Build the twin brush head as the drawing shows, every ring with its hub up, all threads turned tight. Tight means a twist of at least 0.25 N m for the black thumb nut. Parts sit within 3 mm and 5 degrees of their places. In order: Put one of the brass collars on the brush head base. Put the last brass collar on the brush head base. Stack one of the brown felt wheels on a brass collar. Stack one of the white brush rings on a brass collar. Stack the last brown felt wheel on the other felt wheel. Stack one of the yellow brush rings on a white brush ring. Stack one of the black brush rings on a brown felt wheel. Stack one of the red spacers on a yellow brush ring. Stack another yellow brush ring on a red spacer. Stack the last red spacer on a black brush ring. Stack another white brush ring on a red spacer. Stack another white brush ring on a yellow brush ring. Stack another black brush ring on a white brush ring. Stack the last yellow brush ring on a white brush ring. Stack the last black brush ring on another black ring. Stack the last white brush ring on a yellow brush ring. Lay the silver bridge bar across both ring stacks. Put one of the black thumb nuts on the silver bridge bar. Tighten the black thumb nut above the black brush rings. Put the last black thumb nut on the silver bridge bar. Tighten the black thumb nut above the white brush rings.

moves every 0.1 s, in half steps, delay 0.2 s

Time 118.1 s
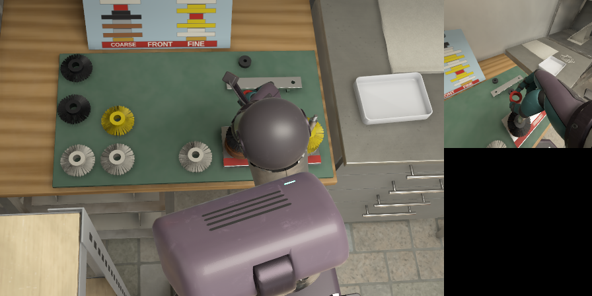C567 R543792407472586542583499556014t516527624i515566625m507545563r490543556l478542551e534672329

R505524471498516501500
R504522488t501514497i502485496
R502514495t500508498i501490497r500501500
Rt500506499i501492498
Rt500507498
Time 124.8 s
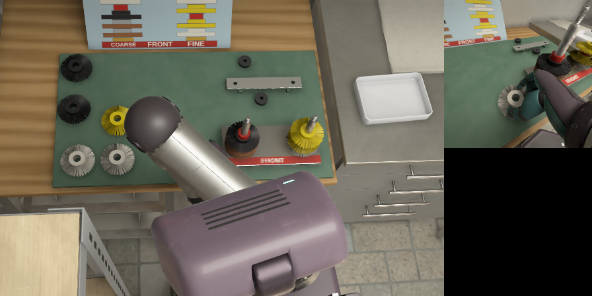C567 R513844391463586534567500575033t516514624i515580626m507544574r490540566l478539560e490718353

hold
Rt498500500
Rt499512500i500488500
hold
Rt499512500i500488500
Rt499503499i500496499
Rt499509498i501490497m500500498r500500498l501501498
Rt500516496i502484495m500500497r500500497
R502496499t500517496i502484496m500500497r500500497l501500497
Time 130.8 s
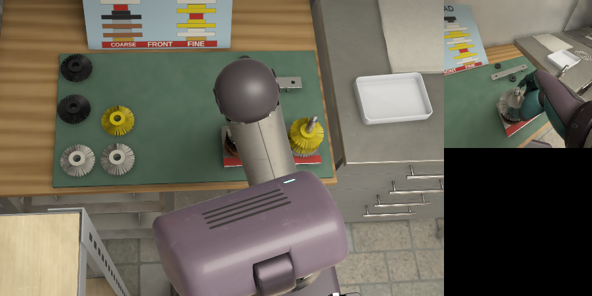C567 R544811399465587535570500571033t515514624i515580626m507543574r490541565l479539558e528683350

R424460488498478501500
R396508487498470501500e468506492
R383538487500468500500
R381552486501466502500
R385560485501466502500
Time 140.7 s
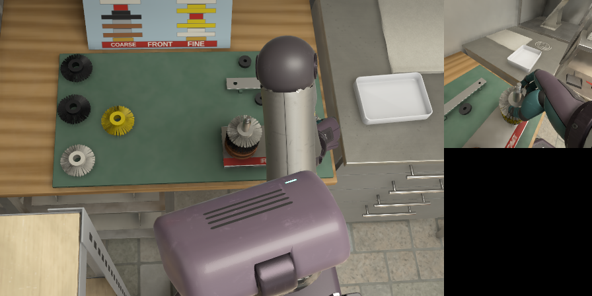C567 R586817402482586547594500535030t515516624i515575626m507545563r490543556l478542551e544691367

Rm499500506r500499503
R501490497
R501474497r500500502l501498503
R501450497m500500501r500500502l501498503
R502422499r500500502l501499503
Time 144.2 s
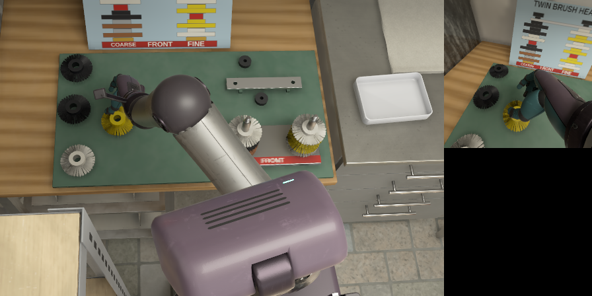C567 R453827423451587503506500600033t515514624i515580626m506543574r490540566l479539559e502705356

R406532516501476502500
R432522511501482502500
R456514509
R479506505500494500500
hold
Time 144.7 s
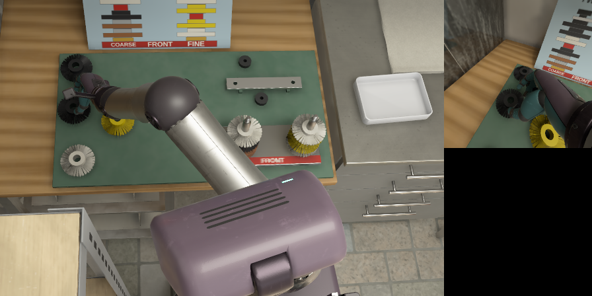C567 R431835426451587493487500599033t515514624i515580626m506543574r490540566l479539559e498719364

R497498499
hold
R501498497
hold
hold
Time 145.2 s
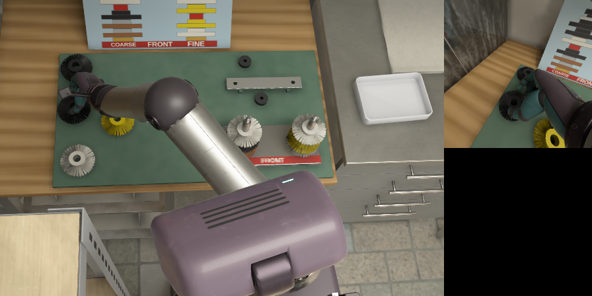C567 R429835427451587492486501599033t515514624i515580626m506543574r490540566l479539559e498721365

R502508499
R501520497
R501534496501500502500
R499542496
R501540496
R501532497
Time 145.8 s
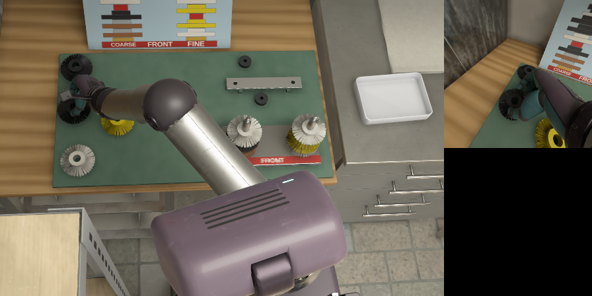C567 R429839426451587492486500599033t515514624i515580626m506543574r490540566l479539559e497724365

hold
R502508499
hold
hold
Rt500506500i500494500
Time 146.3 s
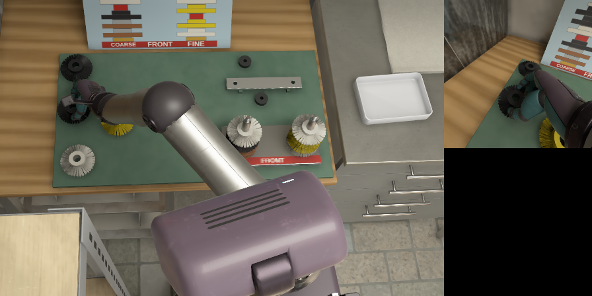C567 R428844426450586493486500599033t515514624i515579625m506543574r490540566l479539559e497729367

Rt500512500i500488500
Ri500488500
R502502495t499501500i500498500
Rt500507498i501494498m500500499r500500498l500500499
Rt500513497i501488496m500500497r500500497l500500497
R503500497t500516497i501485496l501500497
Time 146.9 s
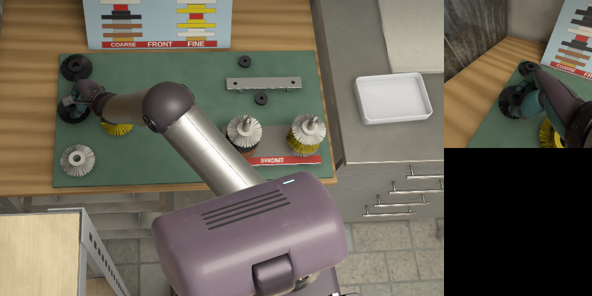C567 R428844426450586493486500599024t516519625i515572626m506543574r490540566l479539559e496729367

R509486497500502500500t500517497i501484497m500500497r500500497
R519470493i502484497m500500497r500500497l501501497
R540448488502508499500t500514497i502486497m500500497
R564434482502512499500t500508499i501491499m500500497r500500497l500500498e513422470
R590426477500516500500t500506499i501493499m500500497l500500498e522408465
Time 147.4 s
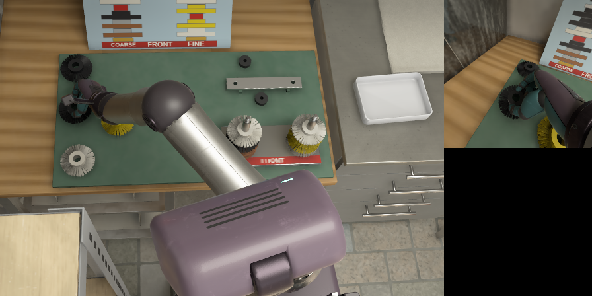C567 R430842426450586493487500599022t516521624i515571625m506543569r490540561l479539555e497727366

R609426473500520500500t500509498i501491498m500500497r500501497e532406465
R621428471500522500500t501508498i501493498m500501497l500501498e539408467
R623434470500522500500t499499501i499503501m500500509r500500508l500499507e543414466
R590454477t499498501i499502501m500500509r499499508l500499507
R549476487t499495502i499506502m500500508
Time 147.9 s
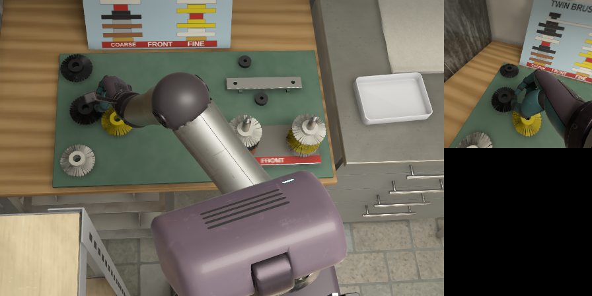C567 R452826421450586501501499600005t516532622i516561624m506543566r491540560l479539554e504705358

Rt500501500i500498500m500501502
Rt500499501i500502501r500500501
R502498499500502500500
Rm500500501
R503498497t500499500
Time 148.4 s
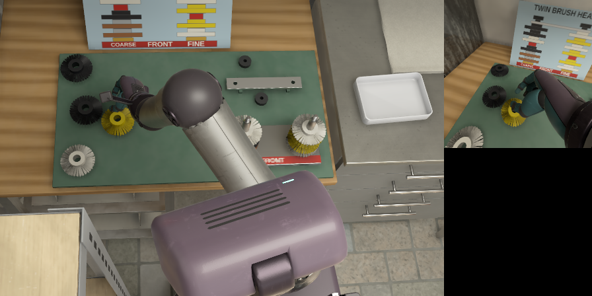C567 R458823419450587503504500600011t515528624i516565625m506544574r490540566l479539559e507701357

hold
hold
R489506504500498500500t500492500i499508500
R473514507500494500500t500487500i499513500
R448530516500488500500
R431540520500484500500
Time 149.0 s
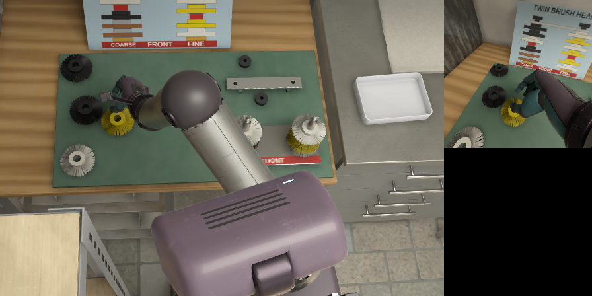C567 R458823419450586503505499600016t515525624i515568626m506543575r490540566l479539559e506701357

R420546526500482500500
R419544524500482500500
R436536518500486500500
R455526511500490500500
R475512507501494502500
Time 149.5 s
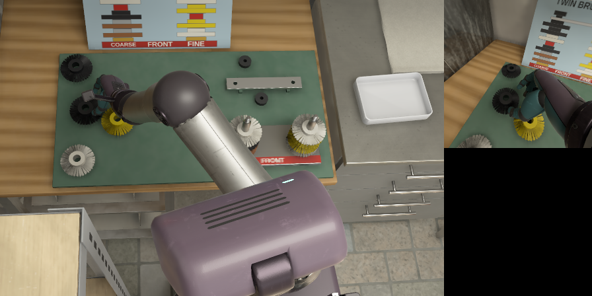C567 R443831424450587497494500600032t515514624i515579626m506543575r490540566l479539559e502712363

hold
R498500501
hold
hold
hold
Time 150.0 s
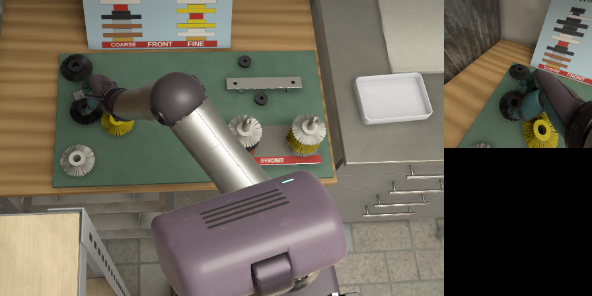C567 R437835426450587495489500599032t515514624i515579626m506543575r490540566l479539559e501718365

R502508499
R501520497
R501536497
R501542497
R501540497
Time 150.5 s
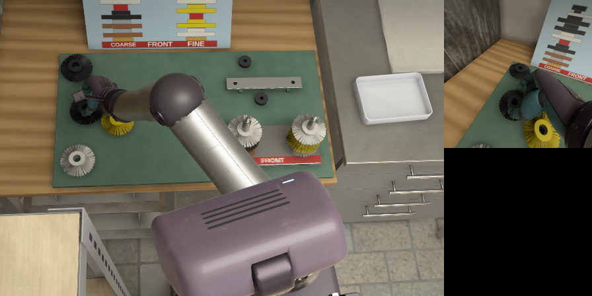C567 R437837426450586495489500599032t515514624i515579626m506543575r490540566l479539559e500719366

R502530499500500500500
R504518499
R504508499
hold
hold
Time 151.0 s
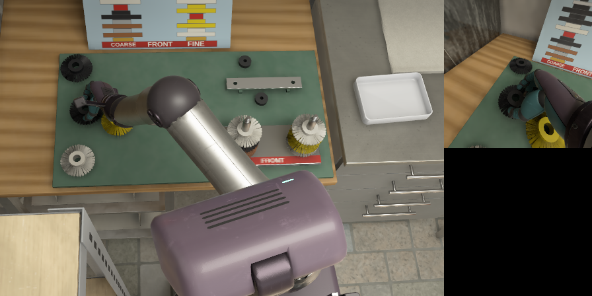C567 R437844426450586495489500599033t515514624i515579626m506543575r490540566l479539559e499725368

Rt500513500i500488500
hold
Rt500505500i500494499
Rt500506498i501494498m500500499r500500499
Rt500512497i502487497m500500497r500500497l501500498
Rt500517496i502483496
R505494496i502484496m500500497r500500497l501500497
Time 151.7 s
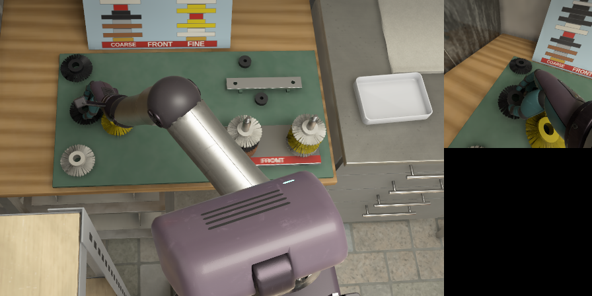C567 R437844426450586495489500599023t516520624i515573625m506543574r490540566l479539559e499726368

R511480494t500518496i502483496m500500497r500500497
R525462491500504500500t500515497i501486497m500500497r500500497l501500497
R544442487500508500500t501509499i500491499m500500497r500500497
R567430481500512500500t502507499i500493499m500500497r500501497l500500498
R589426476500516500500m500500497l500501498
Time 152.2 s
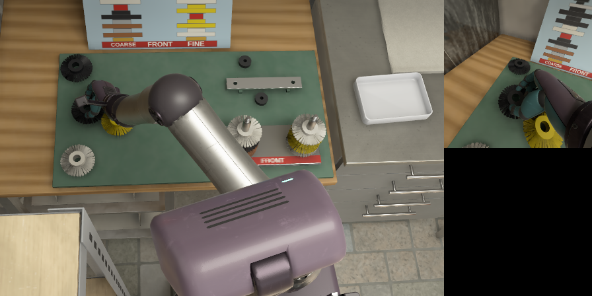C567 R439841425450587495490500600022t514521624i515572625m506544569r490540561l479539555e500723367

R605426474500520500500t502508499i501491498m500500497r500501498
R615430471500522500500t501510499i501489498m500500497r500501498e537416462
R619432469500522500500t501512498i502488498m500501498l500501499e541420460
R618434468500522500500t501515497i502487497r500501499e543424460
R620436469500522500500t501516496i502485496m500501499l500501499e550426461
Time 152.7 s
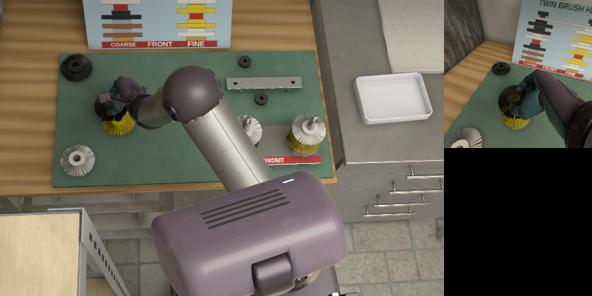C567 R459826420450587502504500600023t515521624i514572625m507544564r490541558l479540552e507705361

R620438469500522500500t502517496i502483496r499501499e554430460
R620438469500522500500r499501499l500501499e557434457
R620438469498522501500
R620438467498522501500r500501499
R620438469500524500500
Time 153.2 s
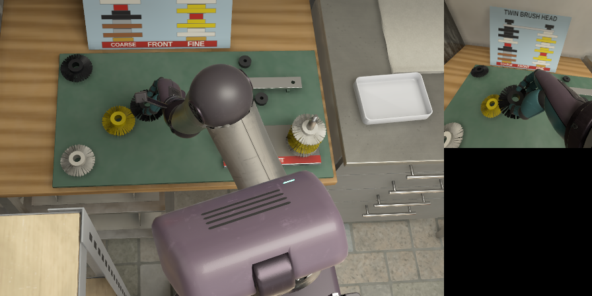C567 R484813414451586510520500598022t515522624i515571625m506545563r490542556l478542551e517689352

R618438468499522498500
R618438468499522498500
R620440469500522500500
R622442468500524500500
R622446468500524500500
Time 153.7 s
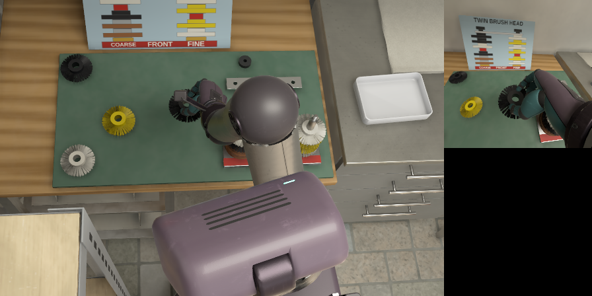C567 R509800408453587518536500593022t515522624i515571625m506545563r490543556l478542551e532677340

R622450466500524500500
R618462468500522500500
R608478471500520500500
R586496479500516500500
R555512487t501511498i501489498
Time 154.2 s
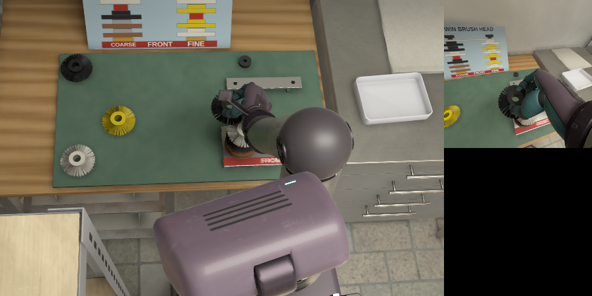C567 R534789401457586526551500586022t515522624i515571625m506545563r490543556l478542551e547669324

R529518492500506500500t501507499i501494499
hold
R506506498r500500501l500500501
Rt501507499m500500501
hold
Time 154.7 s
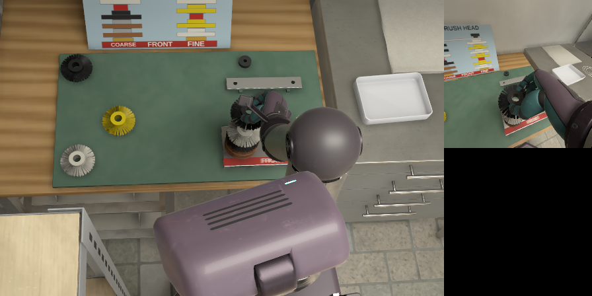C567 R543791399458586528556500583022t515521624i515572625m506545563r490543556l478542551e550668324

hold
R502512499
R504524499
R504540499
R504546499
R502552499e467530583
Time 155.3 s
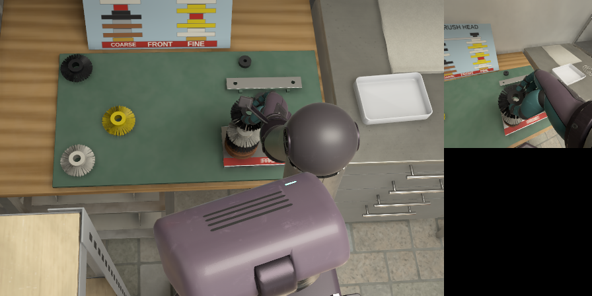C567 R544793399458586528556500583022t516521624i515572625m506545564r490543557l478542552e549669327

R501554497
R501558497
R501558497500500500500
R502550499
R502536499
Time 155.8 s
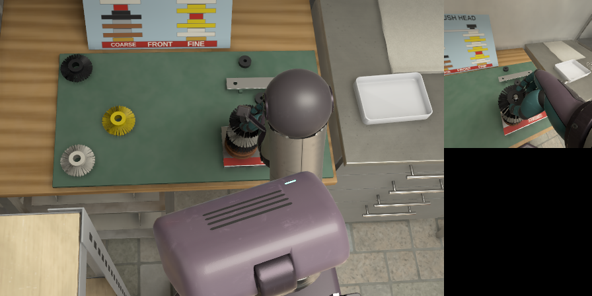C567 R544804399458586528556500583022t516521624i515572625m506545564r490543557l478542552e543676344

R501522497
R503512497t501506499i500495499
Rt500502500i500498500
R502498499t500499500i500501500
Rt500497500i501503500
